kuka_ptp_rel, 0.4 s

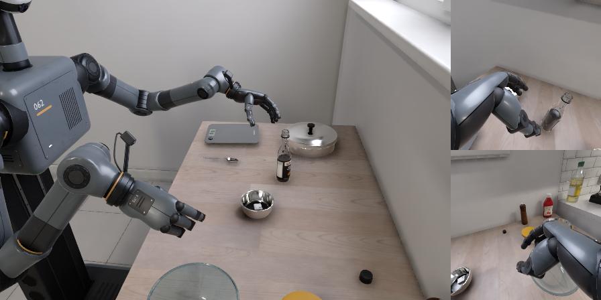R joints 6 25 2 136 20 -86 71, 547 -257 209, 40 53 -75, 80 -60 1, 15, tips 16 24 123, 25 69 125, 6 44 75, -13 40 67. L joints 16 45 -8 109 36 -56 78, 670 283 172, 41 -62 -67, -83 -55 0, 78, tips 17 1 124, 28 -94 125, 6 -94 125, -17 -94 121. Torso joints 610. Camera 715 -751 660, -15 85 -51, 99 15 -4

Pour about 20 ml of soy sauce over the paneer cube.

END
